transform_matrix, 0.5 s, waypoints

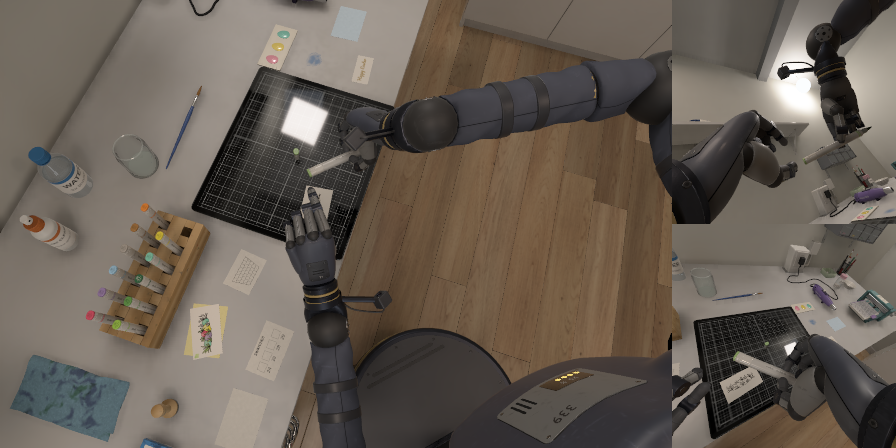R 574 19 181, -8 30 -95, 99 -5 -10, 3, tips 18 33 106, 18 58 108, 7 45 62, -10 44 56, -22 42 50. L 519 117 200, 96 -27 -10, -11 0 -99, 17, tips 15 -25 124, 15 -69 125, 6 -44 75, -10 -40 66, -21 -39 60. Camera 264 215 881, 28 -16 -95, -45 -89 2
right matrix: 0.076 0.994 -0.080 0.574 0.952 -0.049 0.302 0.019 0.296 -0.099 -0.950 0.181; gripper: 0.003; thumb: 0.018 0.033 0.106; index: 0.018 0.058 0.108; middle: 0.007 0.045 0.062; ring: -0.010 0.044 0.056; little: -0.022 0.042 0.050
left matrix: -0.271 -0.107 0.956 0.519 -0.962 0.000 -0.273 0.117 0.030 -0.994 -0.103 0.200; gripper: 0.017; thumb: 0.015 -0.025 0.124; index: 0.015 -0.069 0.125; middle: 0.006 -0.044 0.075; ring: -0.010 -0.040 0.066; little: -0.021 -0.039 0.060

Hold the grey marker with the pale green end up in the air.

right matrix: 0.031 0.994 -0.103 0.566 0.955 0.001 0.297 0.026 0.295 -0.107 -0.949 0.187; gripper: 0.001; thumb: 0.018 0.042 0.102; index: 0.020 0.048 0.103; middle: 0.007 0.045 0.063; ring: -0.011 0.043 0.056
left matrix: -0.272 -0.109 0.956 0.523 -0.962 0.001 -0.274 0.110 0.029 -0.994 -0.105 0.199; thumb: 0.015 -0.024 0.124; middle: 0.006 -0.043 0.074
